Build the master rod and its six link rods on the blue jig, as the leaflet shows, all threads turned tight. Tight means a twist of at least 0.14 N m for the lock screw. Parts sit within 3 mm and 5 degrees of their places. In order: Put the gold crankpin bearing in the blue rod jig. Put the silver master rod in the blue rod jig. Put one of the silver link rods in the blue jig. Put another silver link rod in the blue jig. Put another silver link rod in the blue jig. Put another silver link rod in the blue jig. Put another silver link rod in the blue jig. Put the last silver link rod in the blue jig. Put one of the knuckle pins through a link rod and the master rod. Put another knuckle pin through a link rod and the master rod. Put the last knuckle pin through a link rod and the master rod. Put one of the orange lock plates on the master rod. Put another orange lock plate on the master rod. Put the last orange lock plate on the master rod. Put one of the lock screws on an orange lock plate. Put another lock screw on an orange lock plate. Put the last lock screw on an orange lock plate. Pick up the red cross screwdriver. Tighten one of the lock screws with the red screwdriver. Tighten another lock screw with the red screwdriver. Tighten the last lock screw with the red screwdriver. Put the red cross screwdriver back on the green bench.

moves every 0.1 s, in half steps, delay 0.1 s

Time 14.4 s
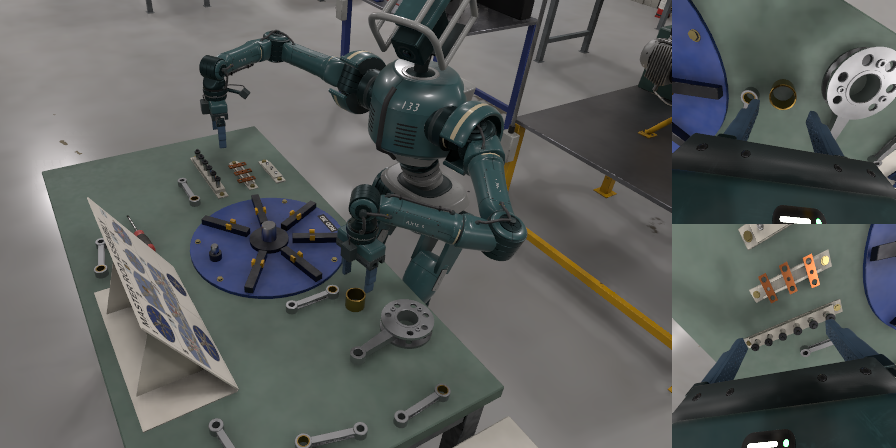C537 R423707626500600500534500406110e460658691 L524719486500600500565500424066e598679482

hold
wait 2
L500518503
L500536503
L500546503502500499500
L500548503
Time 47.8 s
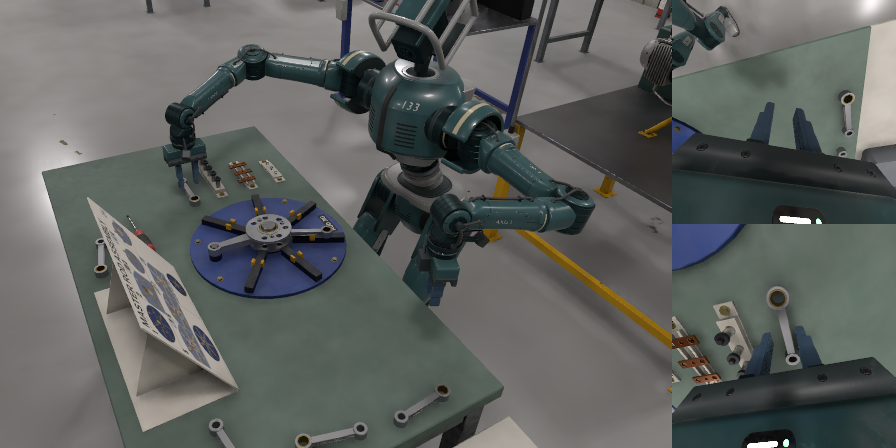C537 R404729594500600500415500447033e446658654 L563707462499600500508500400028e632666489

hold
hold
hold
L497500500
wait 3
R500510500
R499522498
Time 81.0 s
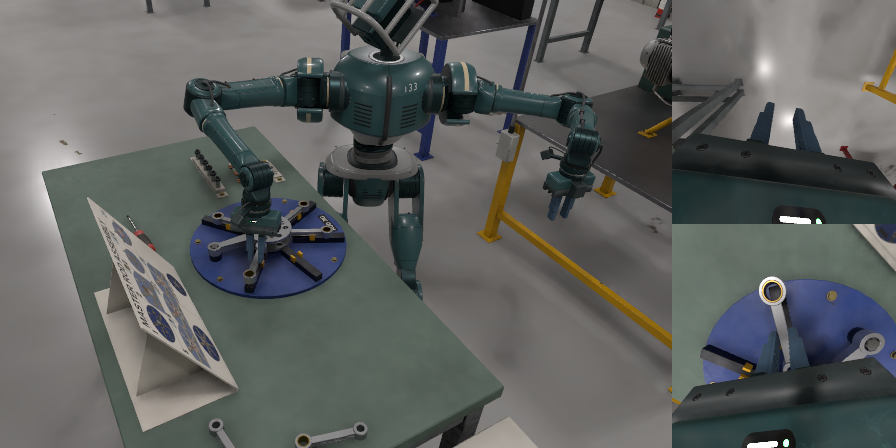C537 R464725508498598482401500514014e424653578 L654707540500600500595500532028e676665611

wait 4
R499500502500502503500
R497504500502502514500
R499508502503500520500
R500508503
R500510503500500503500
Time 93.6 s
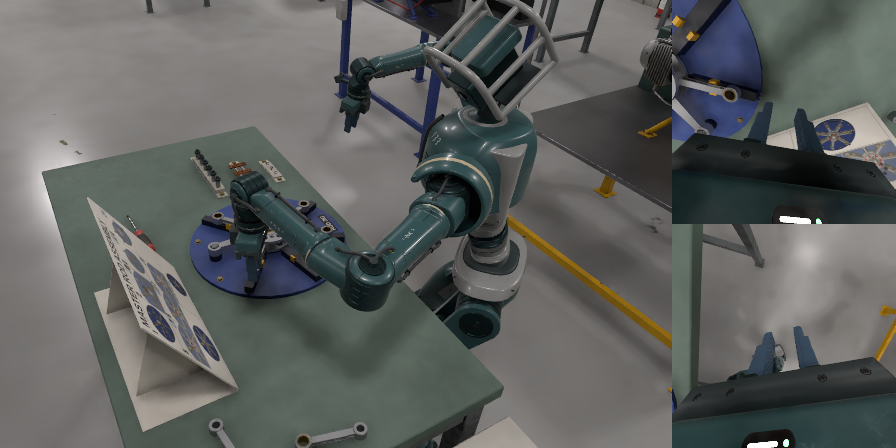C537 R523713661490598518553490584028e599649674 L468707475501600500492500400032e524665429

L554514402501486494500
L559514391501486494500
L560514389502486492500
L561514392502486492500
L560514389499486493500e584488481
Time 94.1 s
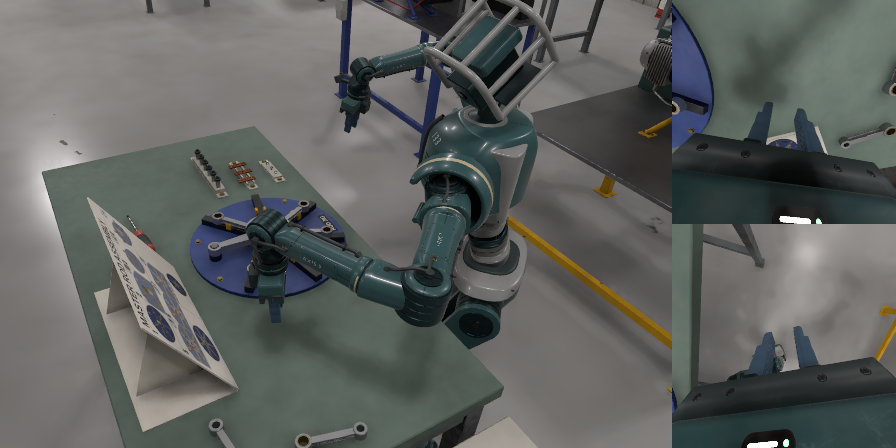C537 R523713661490598518553490584028e599649674 L482711451506600502504501400032e546662418

L560514389499486493500e579492487
L559514391499486493500e572490492
L559514391499486493500e563488497
L559516391499484493500e550494499
L558520395499484493500
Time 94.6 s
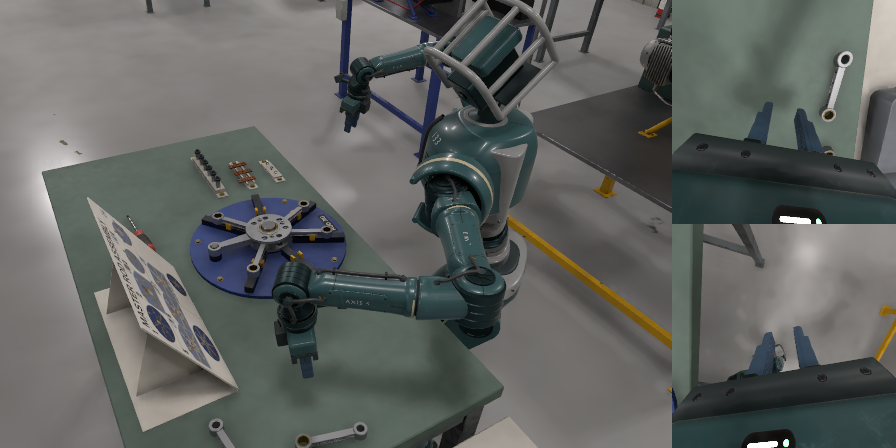C537 R523713661490598518553490584028e599649674 L500715418512599503519501402032e567659415

L553528404499486493500
L539540430501490494500
L524550458500494496500
L510542481
L504528493498498499500
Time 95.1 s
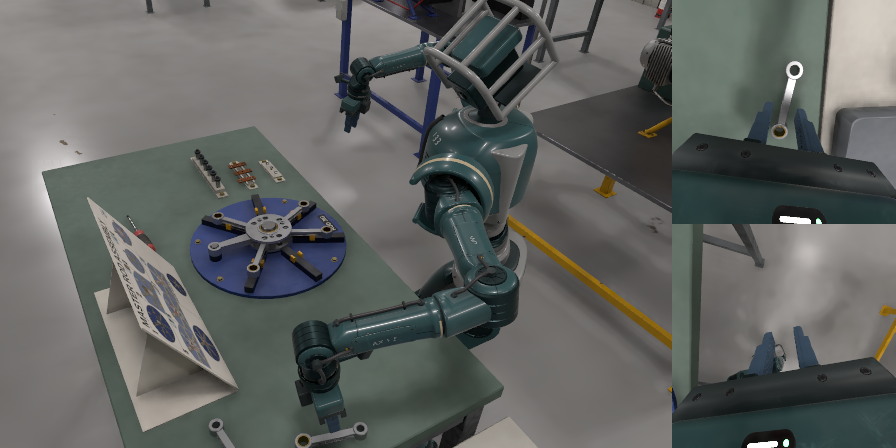C537 R523713661490598518553490584028e600649674 L511725399517598506528501404032e573658415

L500512500
L499504502
hold
hold
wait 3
L493510496
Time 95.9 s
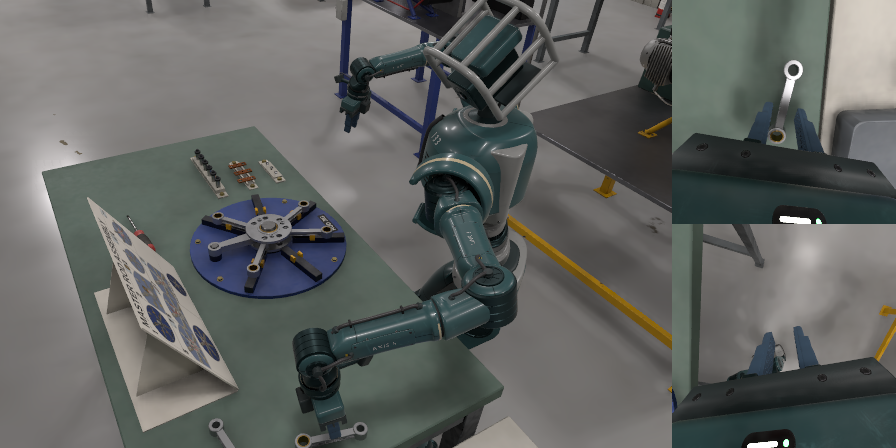C537 R523713661490598518553490584028e599649674 L511728398517598505529500404032e573658415

L488520493500502500500
L489528494
L495530497
L498524499
L500516500499500502500
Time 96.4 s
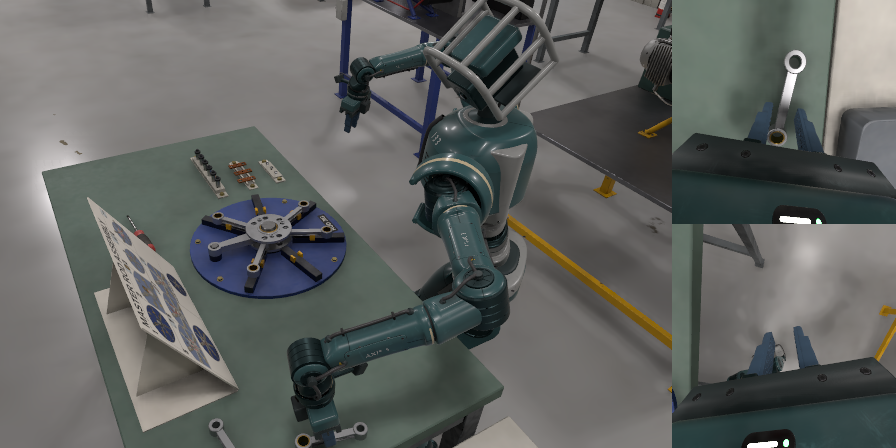C537 R523713661490598518553490584028e599649674 L509732397518598505528500404032e569660415

hold
hold
hold
L500500500500500500468
hold
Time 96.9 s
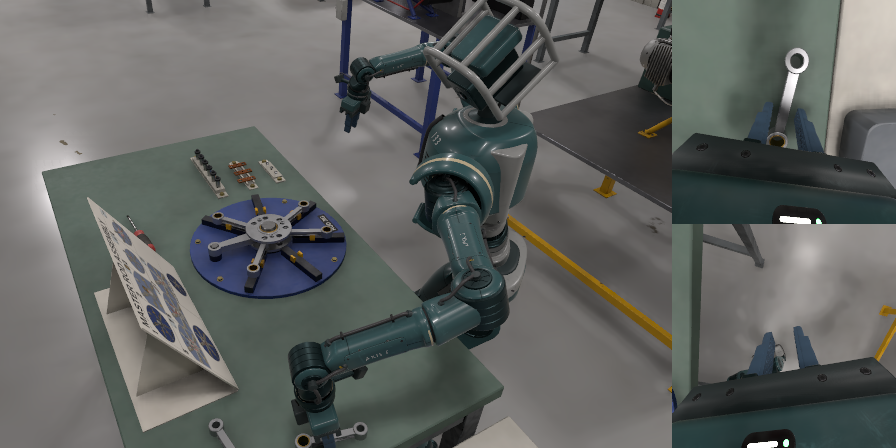C537 R523713661490598518553490584028e599649674 L509735397517598505528500404032e569660415

hold
hold
hold
hold
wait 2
L500476500500502500500
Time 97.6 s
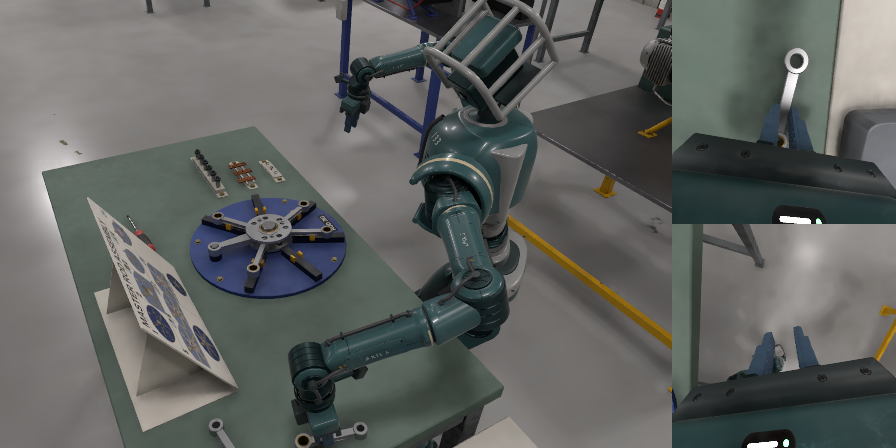C537 R523713661490598518553490584028e599649674 L509735397517598505528500404014e569660415

L497448505500504500500
L493418521500514500500e513496500
L488402544500524500500
L480422573501528498500
L472456601501530498500
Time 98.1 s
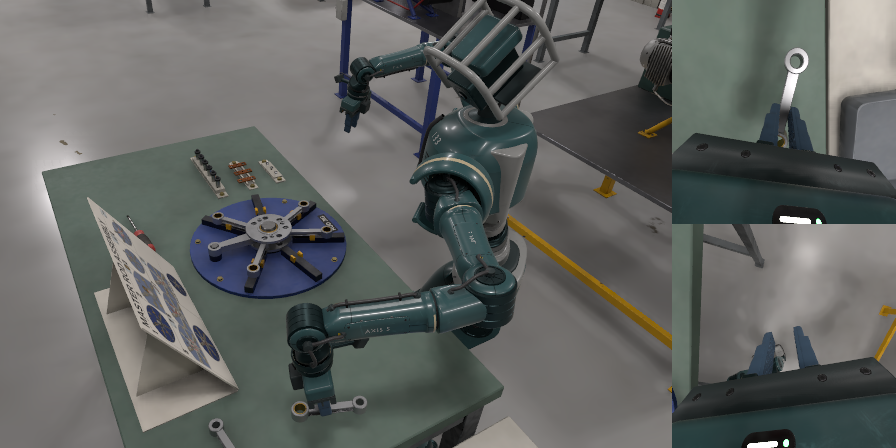C537 R523713661490598518553490584028e599649674 L507717404517599502515500401014e572658415

L466482616503530499500
L465494622502528501500
L466498620500526500500
L466500620501526498500e432518505
L465500619501528498500
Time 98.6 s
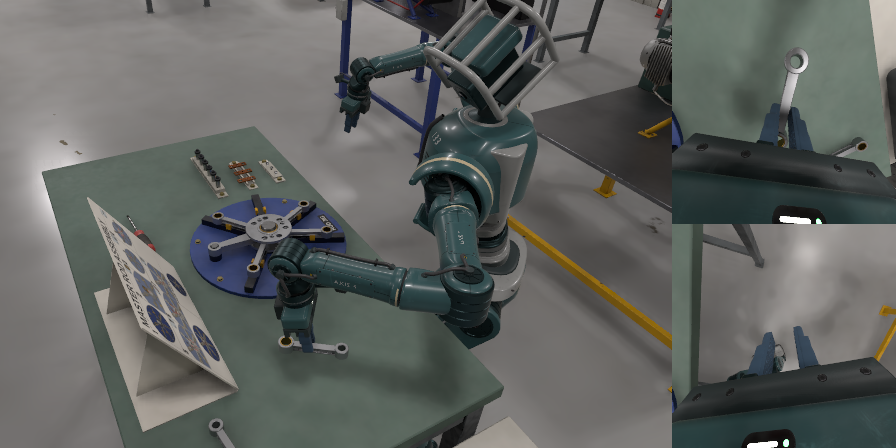C537 R523713661490598518553490584028e599649674 L498713436518598497488500401014e562658415

L465498619502528501500
L466498620502526501500
L465500622500526500500
L466500620500528500500
L467498618501528498500
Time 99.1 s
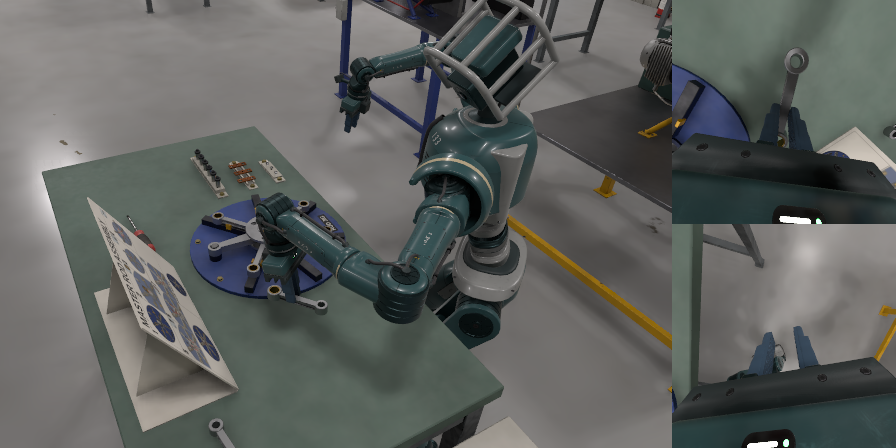C537 R523713661490598518553490584028e599649674 L488714469516598493463500407014e537664421

L466498620501528498500
L464498621502528501500e405514577
L464498621501526503500e412508585
L465498622500526500500e417508599
L466500620500528500500e426504601
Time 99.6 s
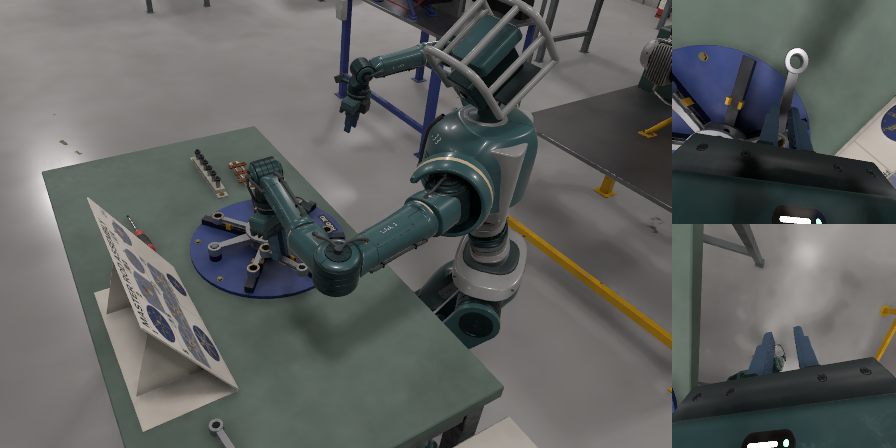C537 R523713661490598518553490584028e599648674 L479714502514598489440500420014e510669440

L465500619500528500500e437490607
L465498619500528500500e447482610
Re500496500 L466498620502528501500e459474616
L465500619501528503500e467478618
L463496618501526503500e479478627
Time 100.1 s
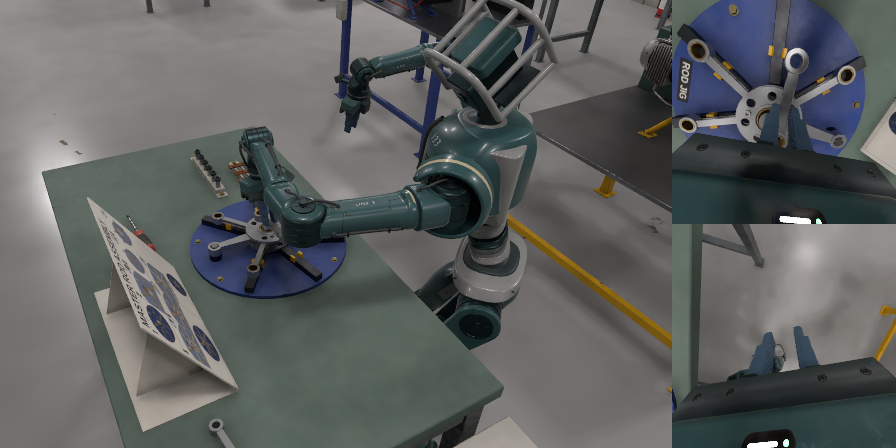C537 R523713661490598518553490584028e600649674 L469713535512598486421501439014e493666471

L463500618500526500500
L464500621502528501500
L465506615501528503500
L467514602501526503500
L477530574502520501500
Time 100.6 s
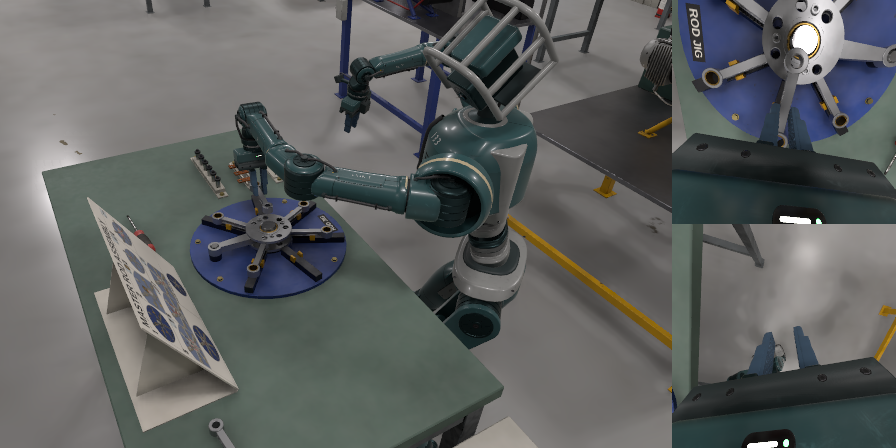C537 R523713661490598518553490584028e599649674 L460715567508598483408501461014e492664508

L486546544500514500500
L491544518
L495528504
L496512498
hold
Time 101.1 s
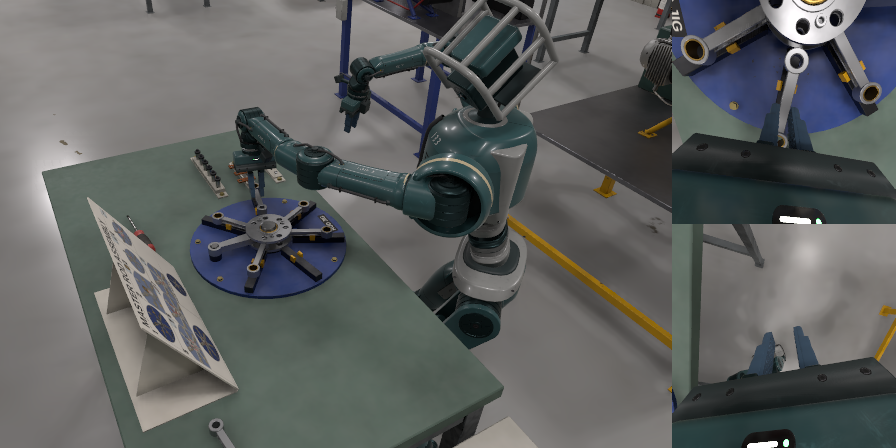C537 R523713661490598518553490584028e599649674 L457724576507598483405501469014e498668525

hold
hold
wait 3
L502502501
L504506502499500502500
L504508502
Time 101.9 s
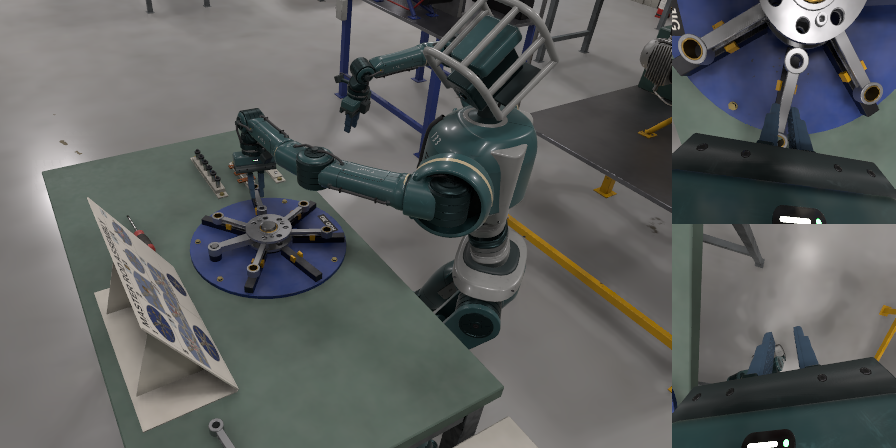C537 R523713661490598518553490584028e599649674 L457725576506598483405501468014e498668525

L504510500
L503510499
L501510498
L501510498
L501508498
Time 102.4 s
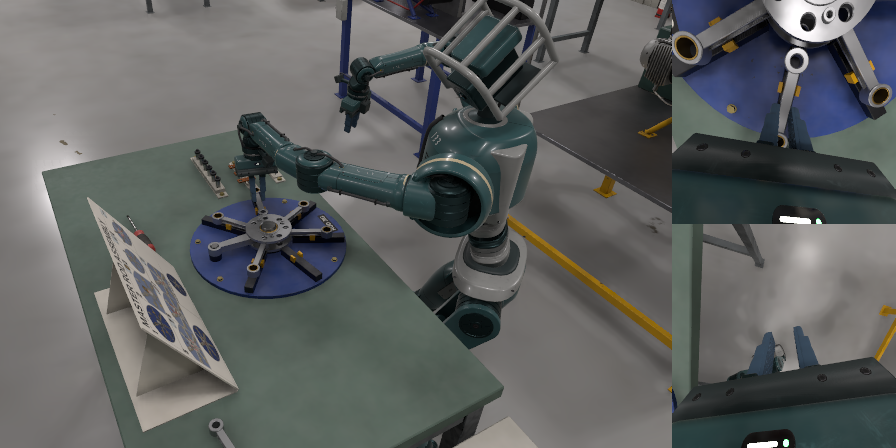C537 R523713661490598518553490584028e599649674 L457728576506598483405500468014e498670524

L502504496
L503502495500500500500
L503502490
L504502488
L504502488
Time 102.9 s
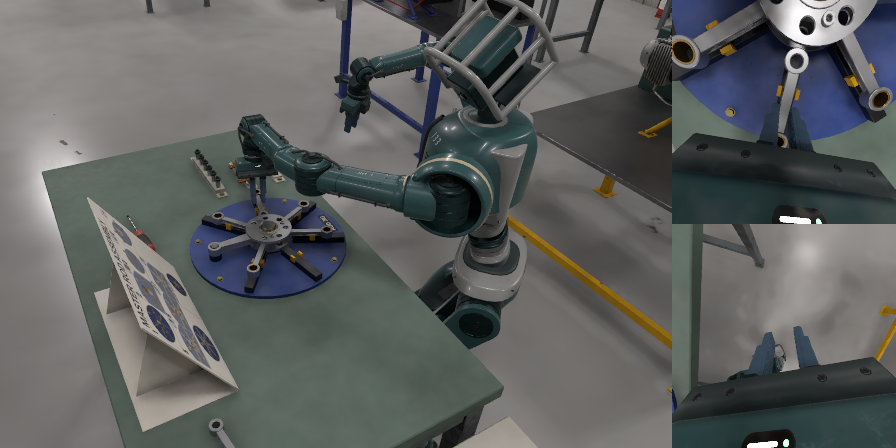C537 R523713661490598518553490584028e599649674 L458728575505598483405500469014e497670522

L504502488e494494486
L505502487
L505502487
L505502487
L506502489
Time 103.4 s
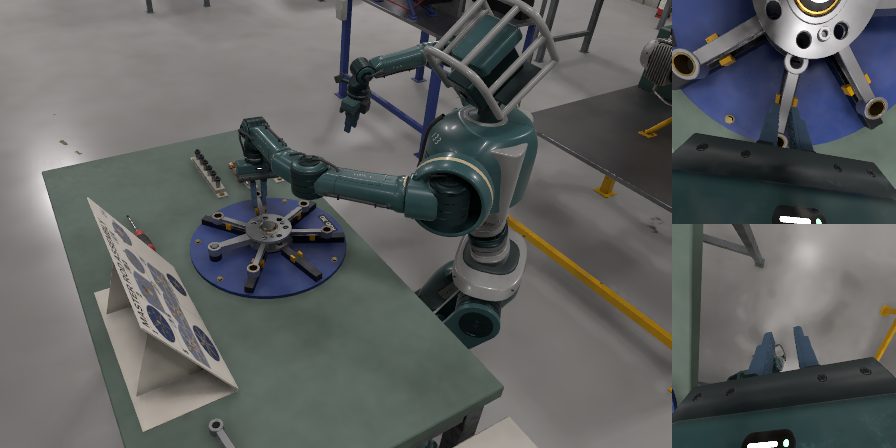C537 R523713661490598518553490584028e599648674 L459728572505598483405500469014e495670517

L506502489
L506502489
L507502488
L507502488
L506502489
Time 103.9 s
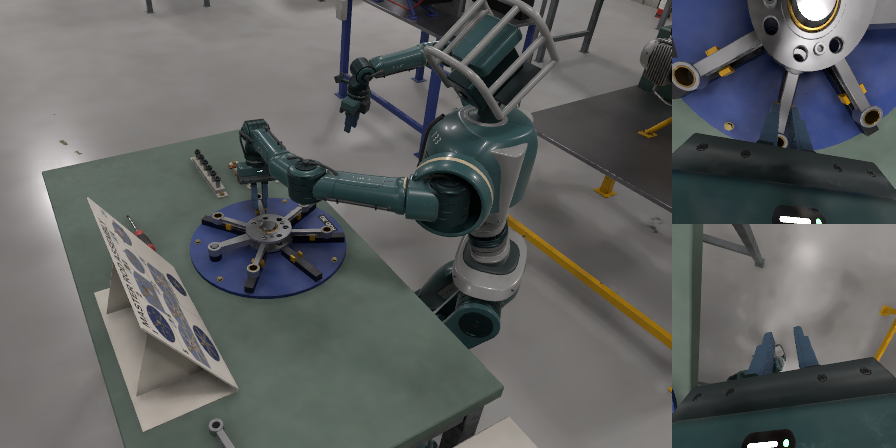C537 R523713661490598518553490584028e599648674 L460728568505598483405499469014e494670513

L506502489
hold
hold
hold
L503502499500500500514
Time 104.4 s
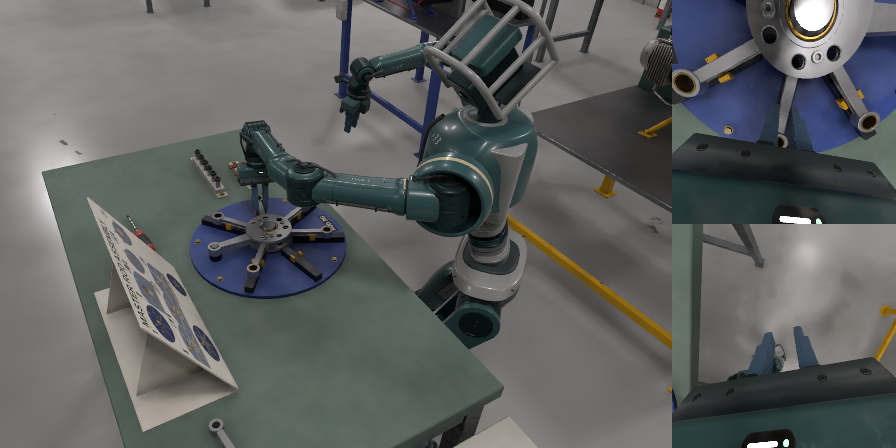C537 R523713661490598518553490584028e599648674 L460728567505598483405499468014e493670510

L503500499
hold
hold
hold
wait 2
L499476497500500500504
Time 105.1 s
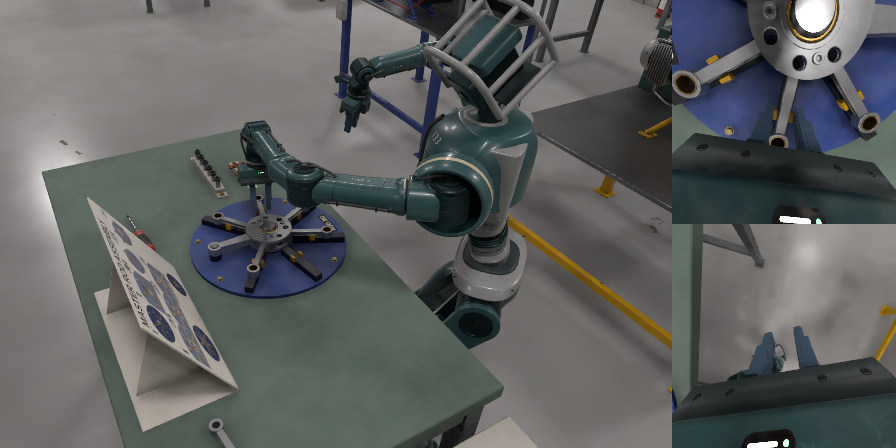C537 R523713661490598518553490584028e599648674 L460728567505598483405499468028e493670510

L502452488
L510446451502498501500
L519454413504494502500e485478391
L524472386504492502500e493484367
L527492376503494499500e505496365
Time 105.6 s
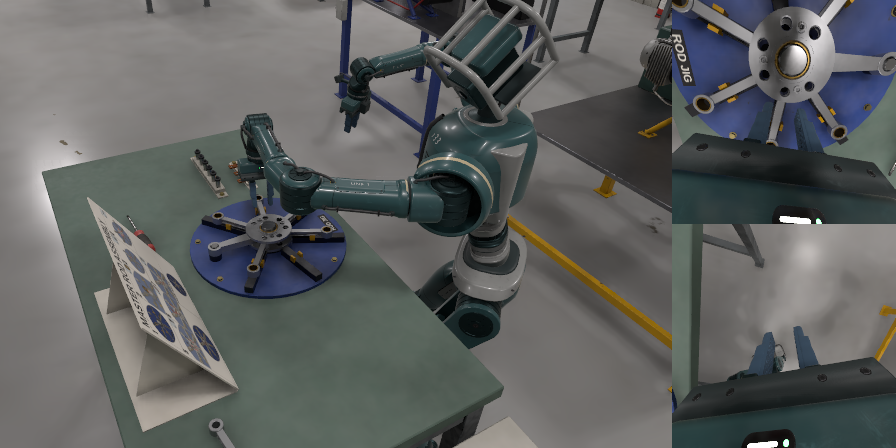C537 R523713661490598518553490584028e599648674 L463717554503599485406498466032e491665497

L527500374503494499500e520502368
L527500374503494499500e531500372
L527500374503494499500
L527502376503494499500
L527502376502494501500
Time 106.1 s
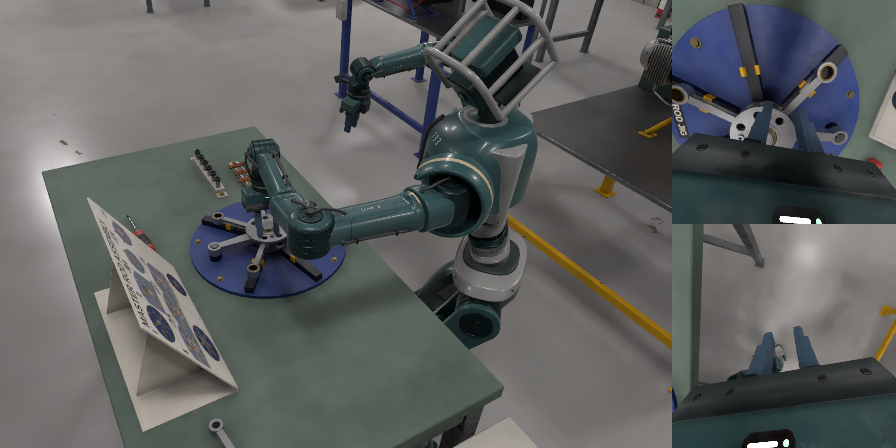C537 R523713661490598518553491584028e600649674 L470717520503599488408498461032e497665461

L527502376502494501500
L527502376503494499500
L527502376503492499500
L526500378502494501500
L523500379502494501500
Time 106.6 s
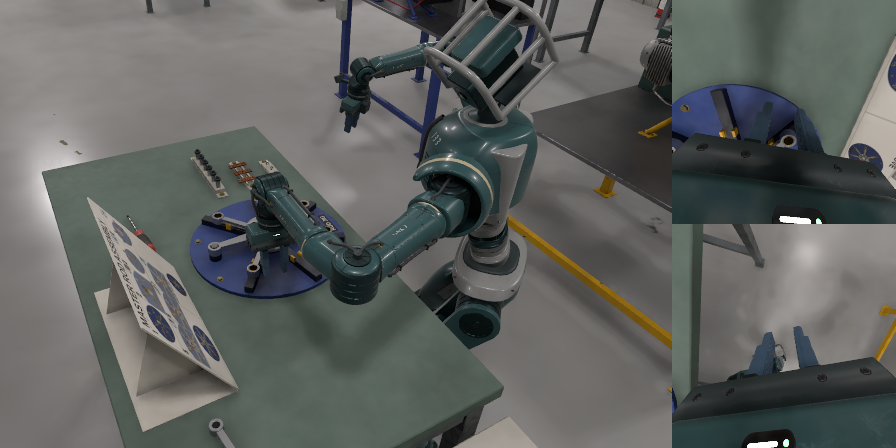C537 R523713661490598518553490584028e600649674 L477717489503600491410499455032e518665432

L520500375502494501500
L516500375502494501500
L510500377504492502500
L506500377502492501500e572500475
L498500375502494501500e554502483
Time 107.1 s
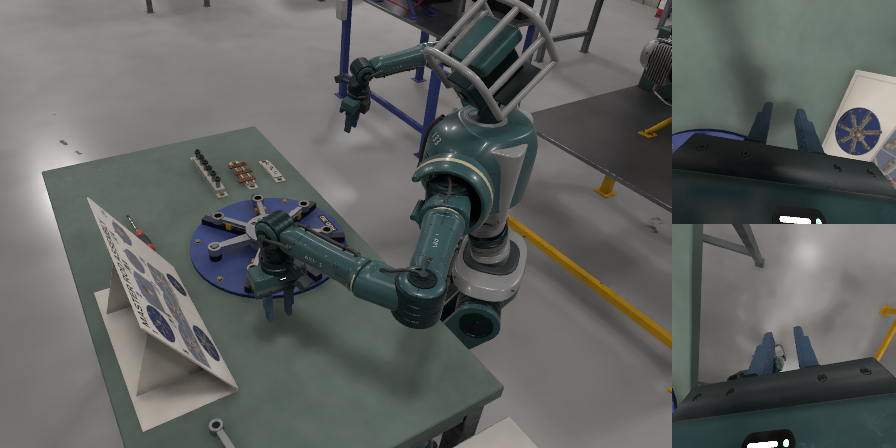C537 R523713661490598518553490584028e600649674 L482717452502600495414499449032e544664418

L489500375502494501500e539502491
L480500374502494501500e518500496
L473502375502494501500e501502498
L467500379501494503500
L463502381501494503500
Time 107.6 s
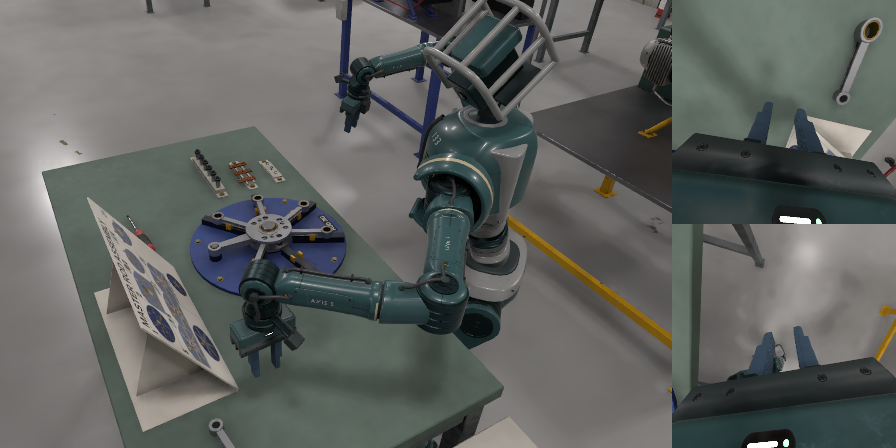C537 R523713661490598518553490584028e600649674 L478717417501600498417500445032e553664416

L461508385502494501500
L463518395502494501500
L472536424499496502500
L482550452
L491544479
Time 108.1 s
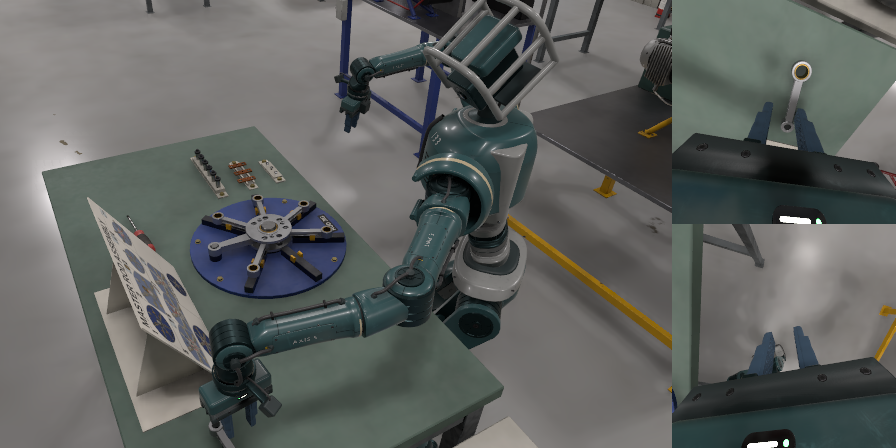C537 R523713661490598518553490584028e599649674 L470723391500600500420500441032e540664420

L496530495499498502500
L498514499
L500504500500500500500
hold
hold
hold
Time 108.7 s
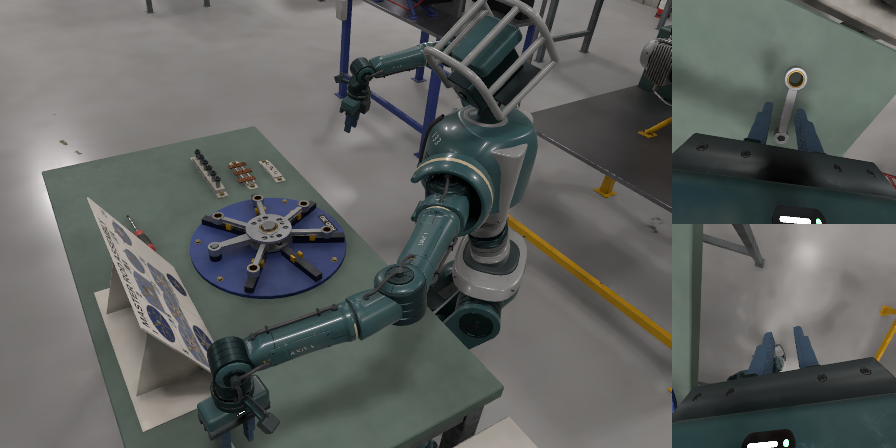C537 R523713661490598518553490584028e599649674 L469728389500600500420500440032e537665421

hold
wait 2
L491510500500498500500
L485520499500496500500
L486528497500496500500
L492530498500496500500
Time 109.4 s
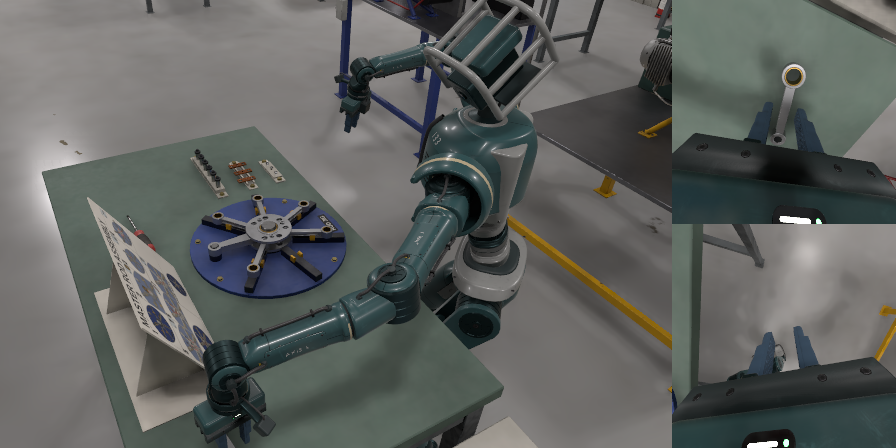C537 R523713661490598518553490584028e599649674 L468730389500600500421500439032e535666422

L498524499
L500516500
L500508500
L500502500
hold
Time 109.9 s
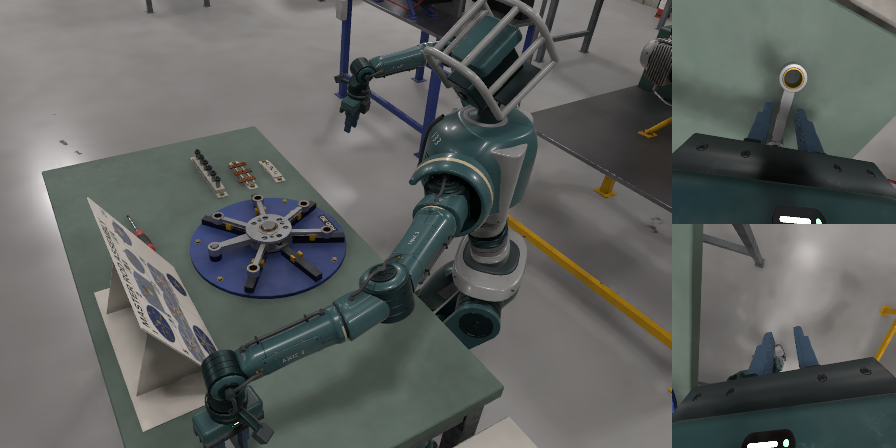C537 R523713661490598518553490584028e599649674 L466736389500600500422500438032e532667423

L500500500500500500468
L500500500
hold
hold
hold
hold
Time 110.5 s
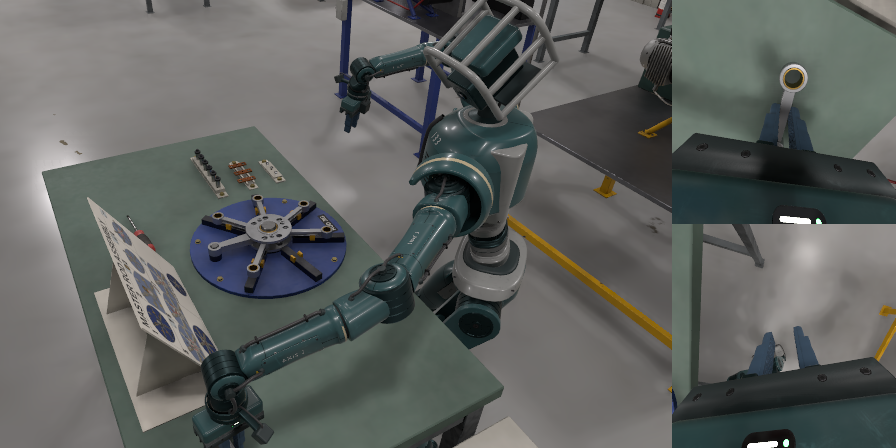C537 R523713661490598518553490584028e599649674 L466736389500600500422500438014e532667423

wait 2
L500474500
L504446505
L516416517
L530400534500498500500
L549420553
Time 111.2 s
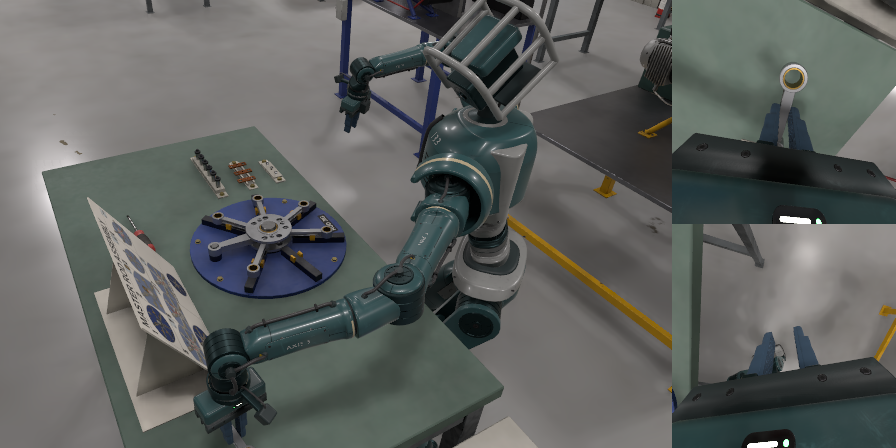C537 R523713661490598518553490584028e599649674 L469723392500600500422500437014e537665421

Re500500500 L565454570e589504472
L578480584503498499500
L585494592
L589500597503498499500
L589500597503498499500e584506499
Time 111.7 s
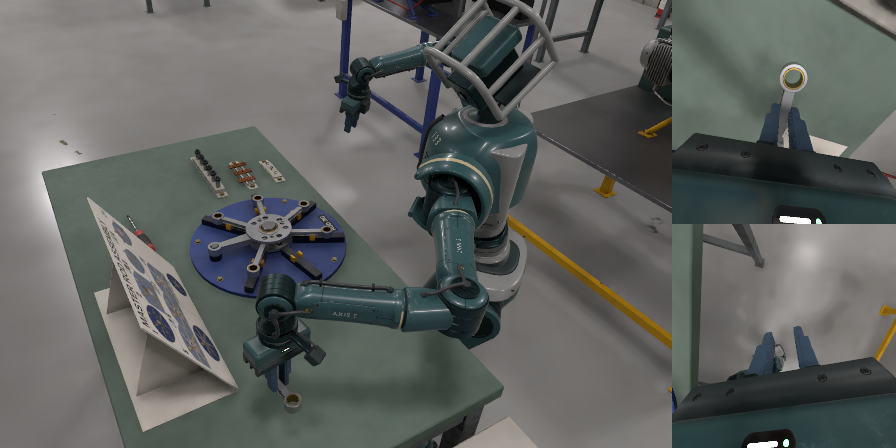C537 R523713661490598518553490584028e599649674 L488713412499600499423499436014e561665415

L588500598e571508503
L585500601504498497500e565506505
L574500609e547500504
L564500615503498499500e525500504
L547500622503496499500e496502500
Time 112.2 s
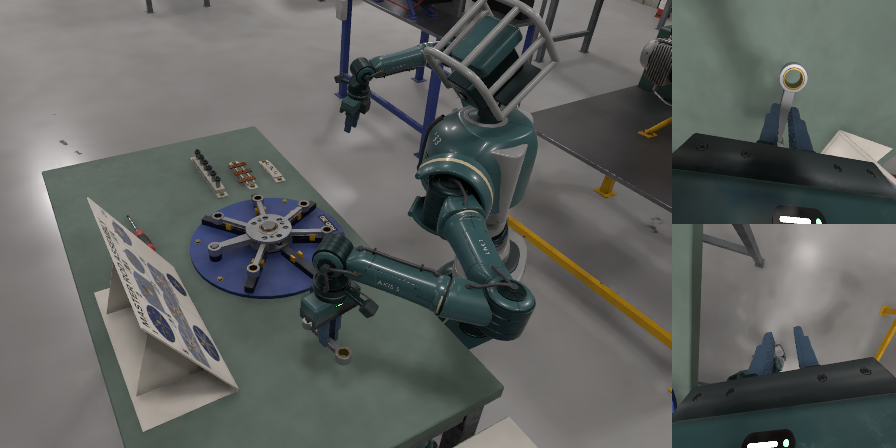C537 R523713661490598518553490584028e599649674 L510713439499600499424499435014e580666415

L531500627e457500496
L510500627e412494495
L491500629504498497500e374494499
L473500626
L456500622501498498500
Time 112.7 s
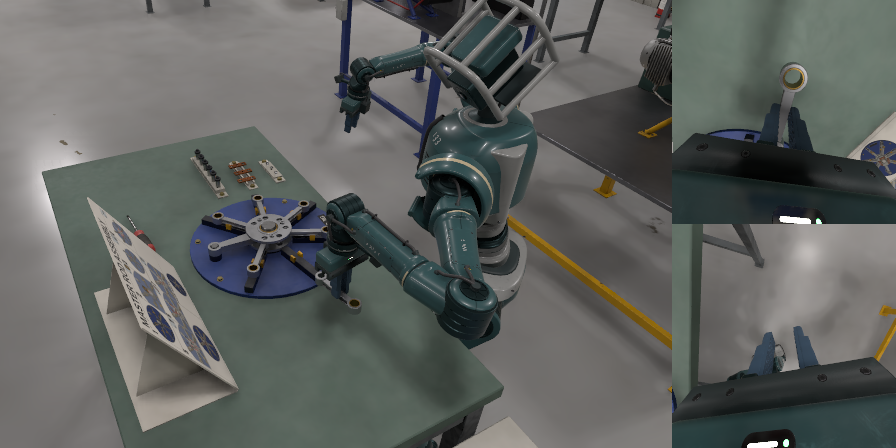C537 R523713661490598518553490584028e599649674 L513713473500600499426499433014e564665414

L449500622
L446500621
L447506614503498499500
L449514611e386500589
L461530588502498501500e419502573
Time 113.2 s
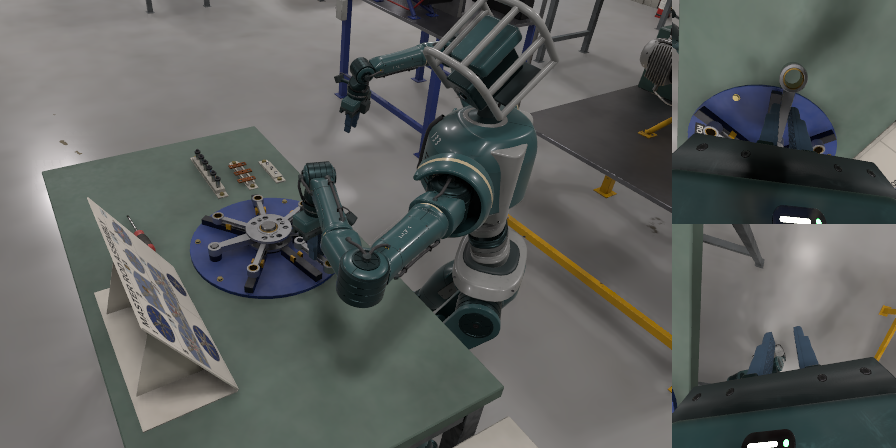C537 R523713661490598518553490584028e599649674 L499714504501600500427500431014e522665430

L475548557
L489548526
L496536507
L499520502
hold
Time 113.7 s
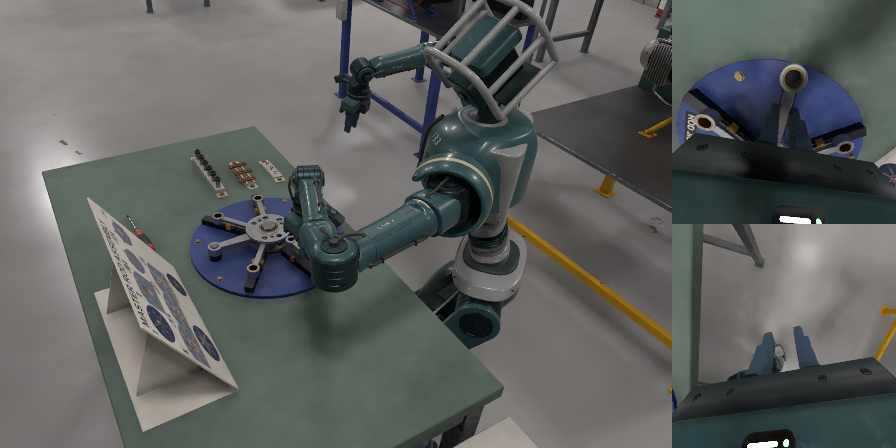C537 R523713661490598518553490584028e599649674 L494725515500600500428500431014e509667441

hold
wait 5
L496502498
L494506499
L492508498500498500500
L494508499
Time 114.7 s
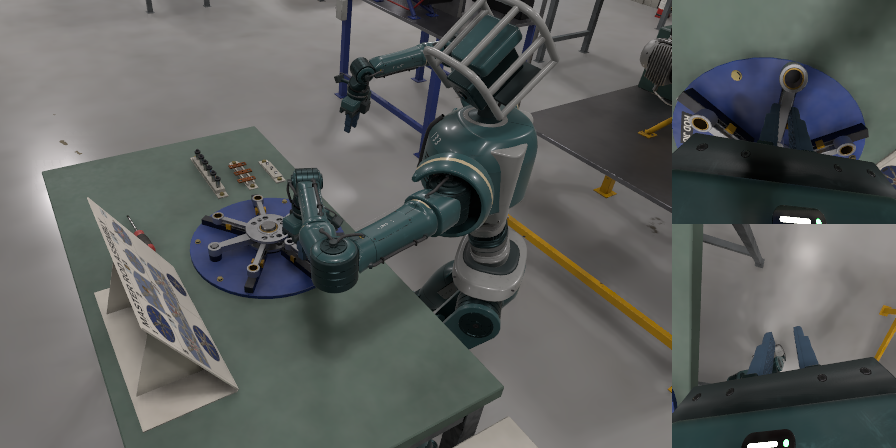C537 R523713661490598518553490584028e599649674 L493726515500600500428500431014e509668441

L497508501
L499510502
L499510502
hold
L498500504
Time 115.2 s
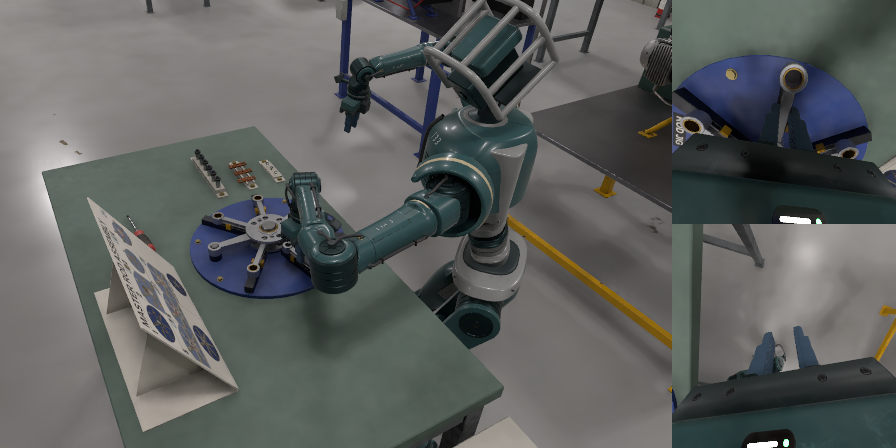C537 R523713661490598518553490584028e599649674 L492729515500600500428500430014e509669442

L495500506
L493500510
L491500509
L491500509
L491500509
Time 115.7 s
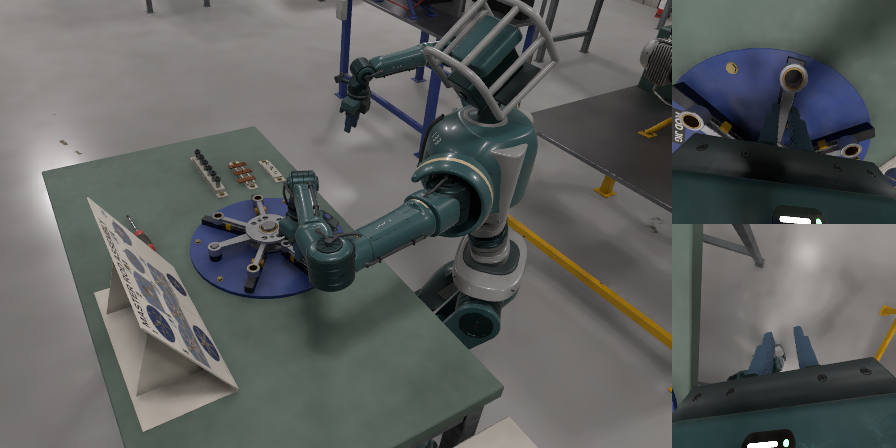C537 R523713661490598518553490584028e599649674 L491729517500600500428500430014e508669443

L493500510
L494500508
L492500507
L491500509
L493500510
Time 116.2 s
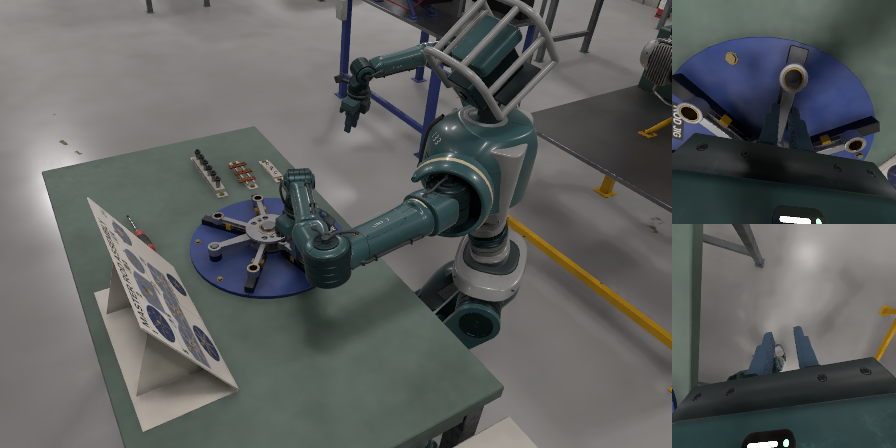C537 R523713661490598518553490584028e599649674 L488729519500600500428500430014e506669446

L493500510
L491500509
L492500507
L492500507
L495500506
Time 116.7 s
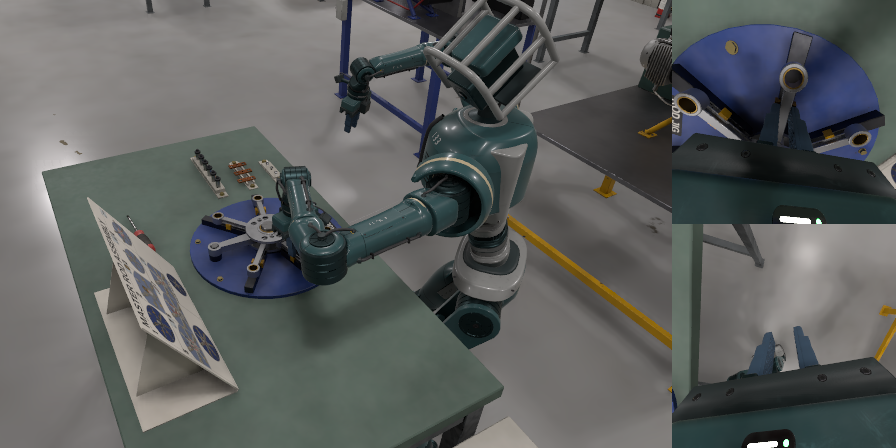C537 R523713661490598518553490584028e599649674 L486729521500600500428500430014e504669448

hold
hold
L500502500500500500514
hold
hold
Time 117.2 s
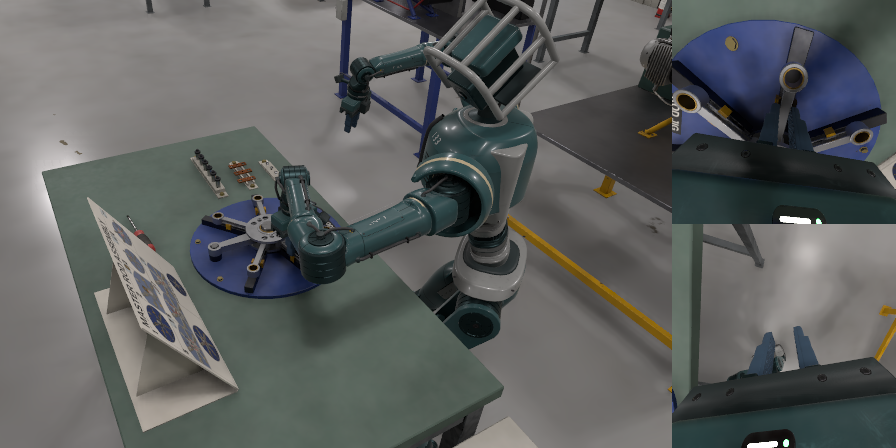C537 R523713661490598518553490584028e599649674 L486729522500600500428500430019e504670449

hold
hold
hold
L500476500
L500452500
L500440500e498472499
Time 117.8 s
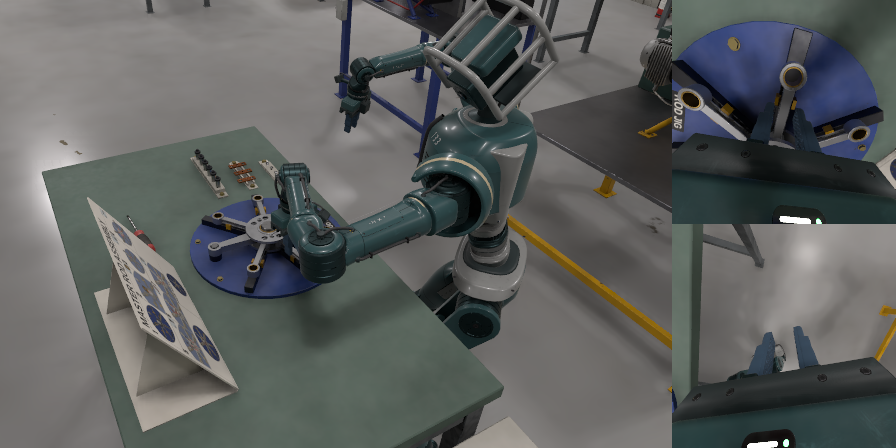C537 R523713661490598518553490584028e599649674 L486727522500600500428500430028e504669449

L500440500
L500452500
L500470500
L500486500
hold
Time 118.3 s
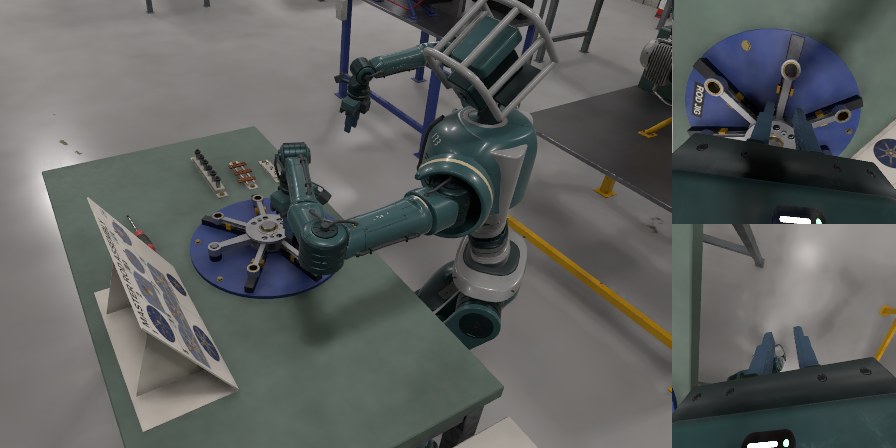C537 R523713661490598518553490584028e600649674 L486713522500600500428500430028e504664449

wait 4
L499502502
hold
hold
hold
B500499502
B502495509
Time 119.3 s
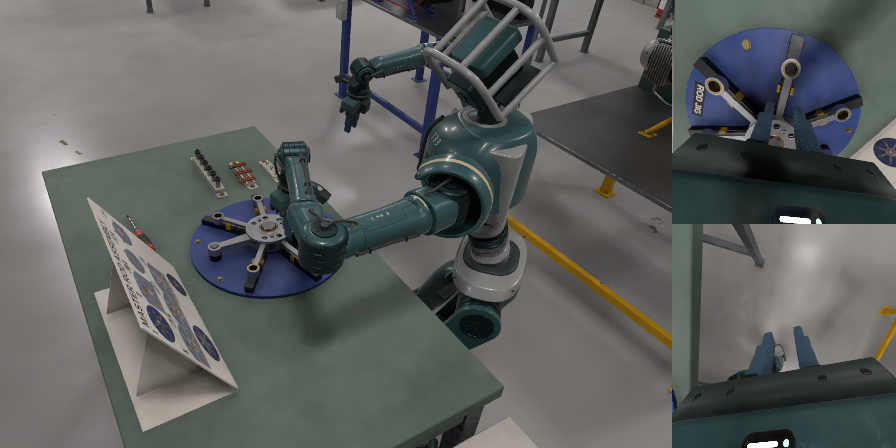C537 R523713661490598518553490584028e600649674 L486713522500600500428500430028e503664449

B504490518
B507485527
B509481535
B511477544
B512473551
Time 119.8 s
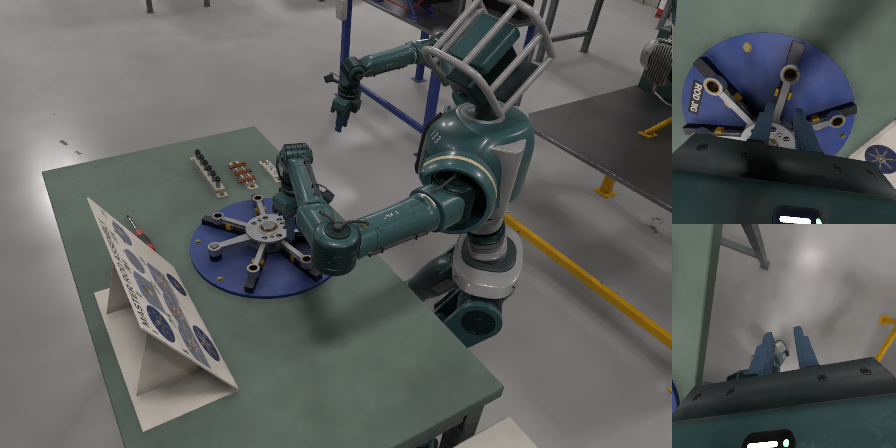C537 R513713661488598517546490588028e589649680 L487713520500600500434500425028e511664448

B514470557
B515468561
B516466565
B517465566
B517465567
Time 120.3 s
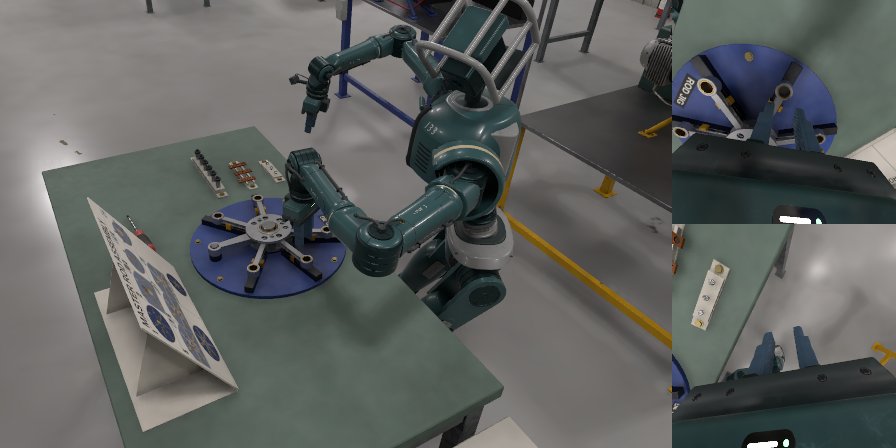C537 R490713658485598514528490596028e556649692 L492713514500600500450500413028e531664449

B517465567
B517466565
B516467562
B514469558
B512473552
